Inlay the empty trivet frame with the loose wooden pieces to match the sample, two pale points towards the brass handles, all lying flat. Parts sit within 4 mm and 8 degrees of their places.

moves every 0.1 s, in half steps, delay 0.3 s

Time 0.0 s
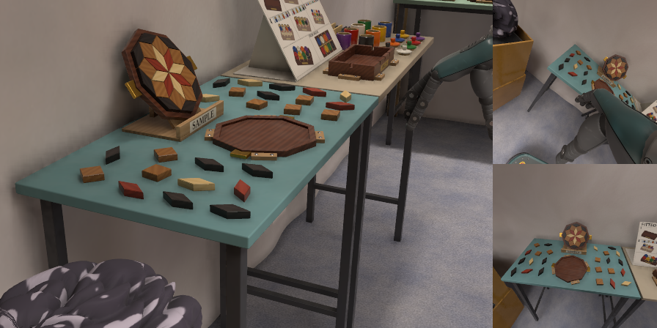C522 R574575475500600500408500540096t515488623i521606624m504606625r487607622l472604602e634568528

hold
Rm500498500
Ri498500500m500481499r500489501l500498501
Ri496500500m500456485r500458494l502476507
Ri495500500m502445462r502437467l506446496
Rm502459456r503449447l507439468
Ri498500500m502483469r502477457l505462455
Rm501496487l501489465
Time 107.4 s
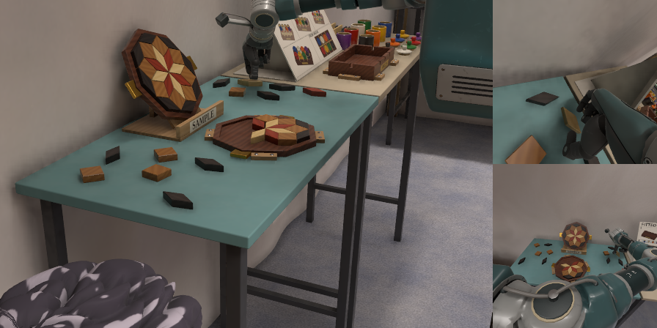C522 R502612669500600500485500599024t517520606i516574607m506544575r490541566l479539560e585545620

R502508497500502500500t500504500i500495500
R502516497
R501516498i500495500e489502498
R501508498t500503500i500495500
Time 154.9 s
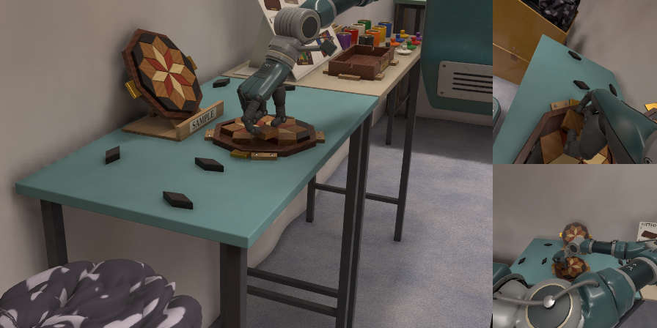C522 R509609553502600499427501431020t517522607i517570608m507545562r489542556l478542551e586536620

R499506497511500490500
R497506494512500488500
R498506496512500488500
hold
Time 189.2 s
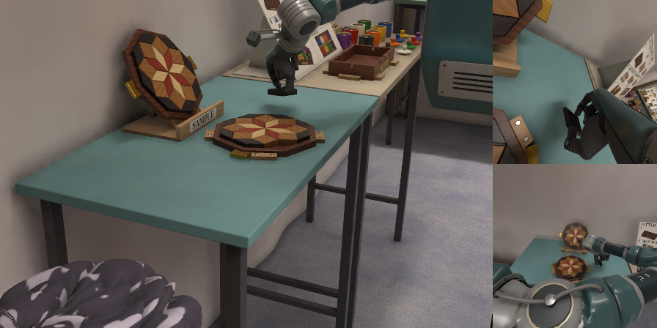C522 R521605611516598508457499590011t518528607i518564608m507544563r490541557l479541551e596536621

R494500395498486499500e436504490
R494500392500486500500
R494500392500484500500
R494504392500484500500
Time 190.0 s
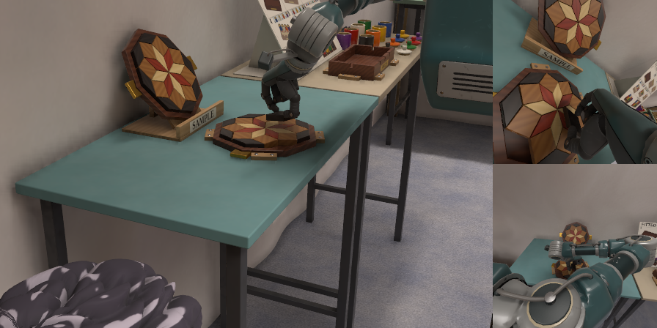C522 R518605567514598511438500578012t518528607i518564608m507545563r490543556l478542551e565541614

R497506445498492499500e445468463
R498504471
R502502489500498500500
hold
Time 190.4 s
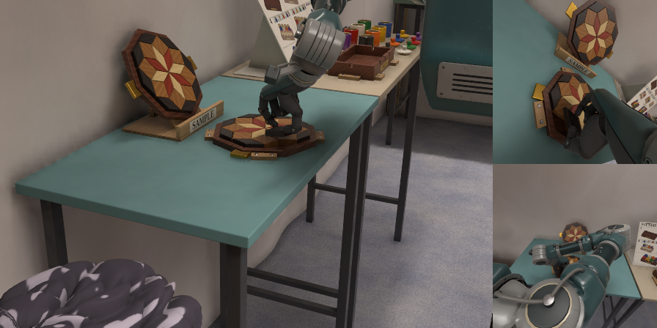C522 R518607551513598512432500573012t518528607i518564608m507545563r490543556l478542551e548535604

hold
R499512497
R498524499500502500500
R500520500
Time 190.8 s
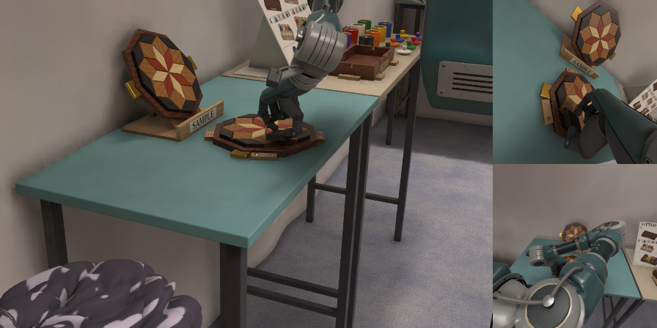C522 R518607550513598512431500573012t518528607i518564608m507545563r490543556l478542551e547535603

R501510503501500503500
R502504501507500508500
R502506497514500513500e472490477
R502506492517500515500e458484464
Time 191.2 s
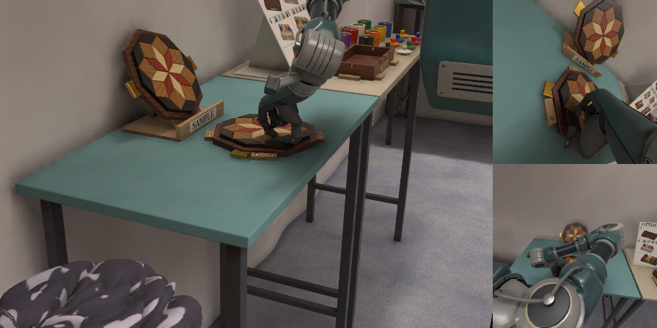C522 R517611550512599512432500573012t518528607i518564608m507545563r490543556l478542551e547538603

R501504494517500515500e465494468
R504502498511500509500
hold
R501500498
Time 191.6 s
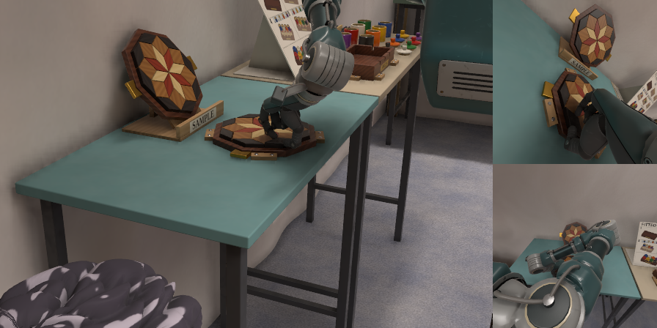C522 R517612550502597523433485572012t518528607i517564608m507545563r490543556l478542551e541536597

hold
Rt498503499i501494498
Rt499501499i500498499
R501498498t500499500i500501500
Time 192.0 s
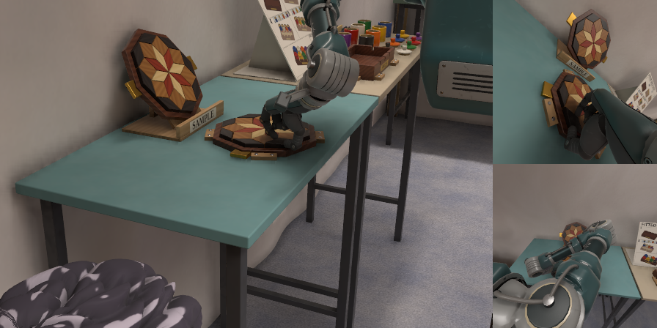C522 R517612551501597523433484572012t518528607i517564608m507545563r490543556l478542551e540537596

R501496498t501498500i500502500
R501492498t501497500i500502500
R501480498t499495500i499507500m500499504r500499502l500499501
R502472501500498500500t498491500i498511499m500498507r500498506l500498505
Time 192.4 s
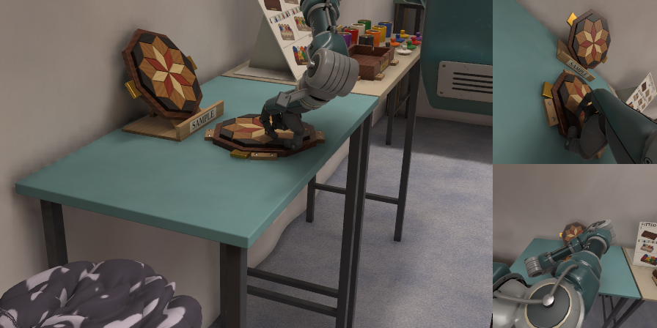C522 R517612551501597523433484572013t517527607i517565608m507545563r490543556l478542551e540537596

R505468524497492501500t498491502i498512501m500498507r500499504l500499504e530446524
R510470550496486500500t499493501i499508501m500500506r500497504l501498504
R515466581494478499500m500501504r500498504l501499504
R519464599491470499500m500501503l501499504e677442597
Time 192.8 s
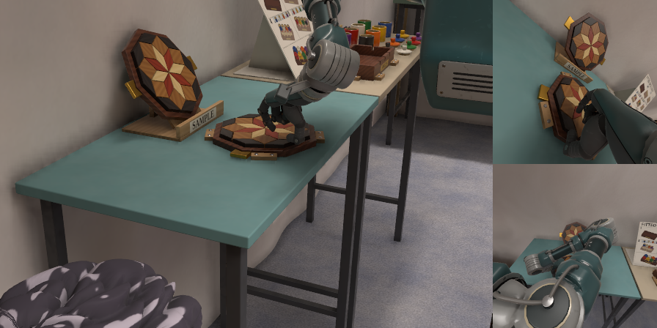C522 R517607552501597523431484571027t516518608i516576608m507543569r490541560l478540555e542531599

R519464606491468499500e713456587
R520466604491468499500r500500502e734486563
R520470604490466497500e738518533
R520472604490466497500r500501501e729562504
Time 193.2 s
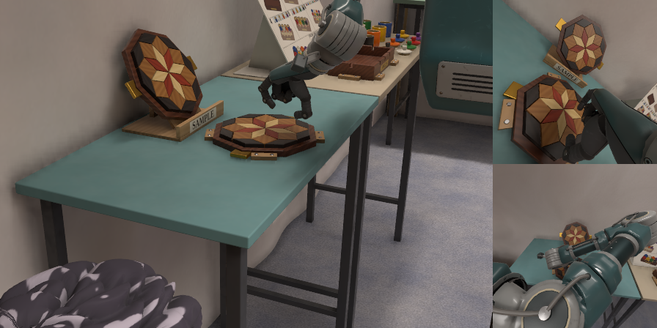C522 R520600572498598517419488557032t516515608i516579609m507544573r490539564l479539559e575519617

R517474605489466498500r500501501
R518474608491466499500
R517474610492466498500e599562470
R520478609493466496500e561532478
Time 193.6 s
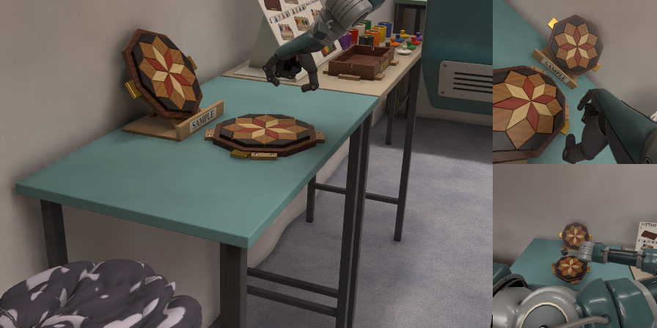C522 R524594594497600510407494537032t516514608i516579609m507544574r490540566l479539559e621529619

R518480603495468497500
R517486593495470497500
R512490574497474498500
R509494552499480497500
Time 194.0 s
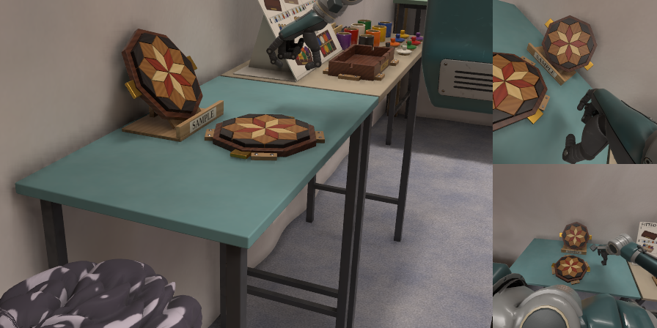C522 R528590618498600503401498514032t516514608i516579609m507544574r490540566l479539559e635538614

R506496525
hold
hold
hold
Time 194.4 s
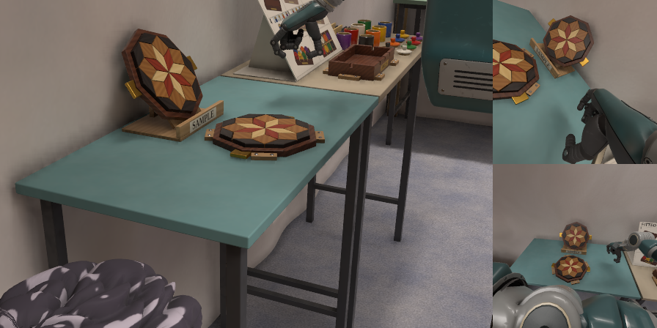C522 R529588630499600501400499500032t516514608i516579609m507544574r490540566l479539559e634537615

R501500498
hold
hold
hold
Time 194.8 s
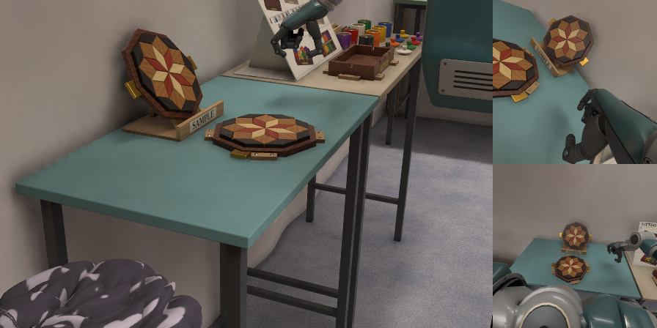C522 R530588630500600501400500500032t516514608i516579609m507544574r490540566l479539559e634537614

hold
hold
hold
hold
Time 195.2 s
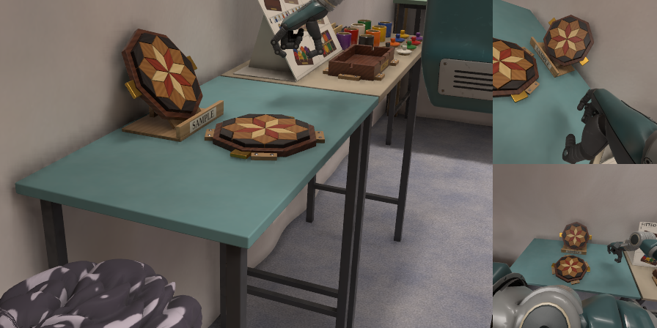C522 R530588630500600501400500500032t516514608i516579609m507544574r490540566l479539559e634537615

hold
hold
hold
hold
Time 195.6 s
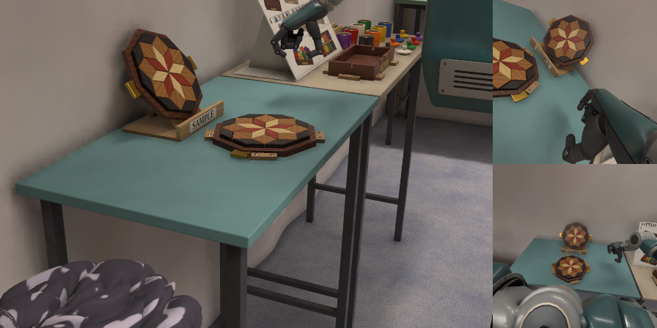C522 R530588630500600501400500500032t516514608i516579609m507544574r490540566l479539559e634537615

done
